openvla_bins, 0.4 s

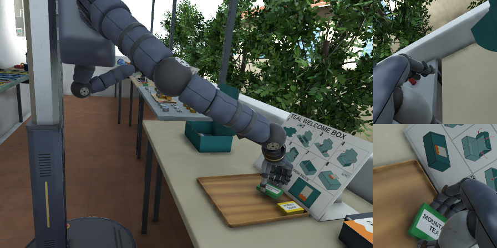R 268 200 815, -11 95 28, 65 -15 74, 49, tips 16 10 124, 21 74 125, 4 74 125, -13 74 122, -27 88 109. L -103 -186 1407, 35 89 29, -86 43 -29, 96, tips 15 12 123, 21 -101 126, 4 -106 125, -13 -107 121, -28 -104 102. Base. Camera 1234, 11 -95 -28

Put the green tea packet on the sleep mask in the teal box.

121 70 143 126 140 131 91 128 128 128 128 128 128 128 128 128 128 128 128 128 126 128 128 128 128 128 128 128 255 128 128 128 128 128 128 128 128 128 128 128 128 128 128 128 128 128 128
